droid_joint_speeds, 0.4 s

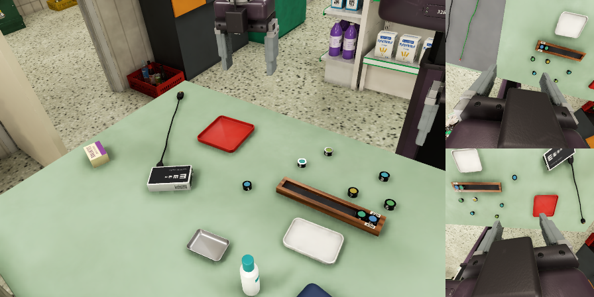R joints 29 17 30 94 0 38 -37, 395 -376 1089, 0 0 -100, 14 -99 0, 81. L joints -29 33 20 96 0 31 29, 413 -10 1036, 0 0 -100, 0 -100 0, 94. Torso joints 848. Camera 894 -63 1381, -59 -49 -64, -55 83 -12

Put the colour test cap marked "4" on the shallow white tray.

[-0.48, 0.11, 0.19, 0.08, -0.02, -0.38, -0.32, 0.29, 0.35, -0.17, 0.10, 0.23, -0.01, -0.16, -0.35, 0.00, 0.000]
